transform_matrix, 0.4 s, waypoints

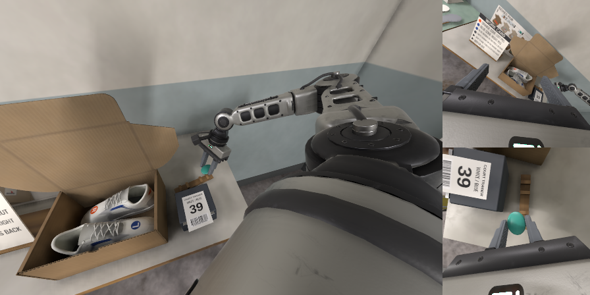R 376 -293 102, 11 37 -92, 99 -8 9, 36. L 252 303 488, 82 -31 -48, -17 -94 31, 110. Base. Head -48 44. Camera 95 -62 551, 48 -54 -69, -75 -67 0
right matrix: 0.041 0.993 0.113 0.376 0.927 -0.080 0.366 -0.293 0.373 0.089 -0.924 0.102; gripper: 0.036
left matrix: 0.545 -0.172 0.820 0.252 0.172 -0.935 -0.310 0.303 0.820 0.310 -0.480 0.488; gripper: 0.110
base: 0.000 0.000 0.000
head: -0.842 0.760

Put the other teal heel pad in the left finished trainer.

right matrix: -0.360 0.929 0.089 0.346 0.894 0.316 0.319 -0.281 0.268 0.195 -0.944 0.148; gripper: 0.001
left matrix: 0.545 -0.172 0.820 0.252 0.172 -0.935 -0.310 0.303 0.820 0.310 -0.481 0.488
head: -0.840 0.760
